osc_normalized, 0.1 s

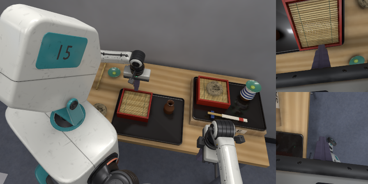R 381 -360 998, -1 0 -100, -84 -54 1, 0. L 506 109 908, 8 5 -100, -54 84 0, 0. Base. Camera -28 -346 1866, 44 37 -82, 68 -73 4

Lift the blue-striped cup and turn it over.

[0.000, 0.000, 0.000, 0.000, 0.000, 0.000, 1.00, 0.000, 0.000, 0.000, 0.000, 0.000, 0.000, 1.00, -0.057, 0.000, 0.000]
